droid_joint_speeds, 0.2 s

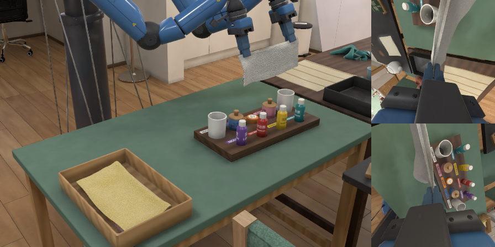R joints -43 36 88 -12 -111 -23, 527 147 988, 28 1 -96, 84 -49 24, 5. L joints 14 28 105 6 -108 -129, 622 326 1012, 42 0 -91, -80 48 -37, 7. Torso joints 666. Base. Camera 1164 -1177 1458, -50 74 -46, 83 56 -1

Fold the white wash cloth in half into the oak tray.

[0.10, 0.26, -0.30, -0.10, -0.06, 0.05, 0.95, -0.08, 0.31, -0.45, 0.12, 0.13, -0.05, 0.94, 0.000, 0.000, 0.000, 0.00]
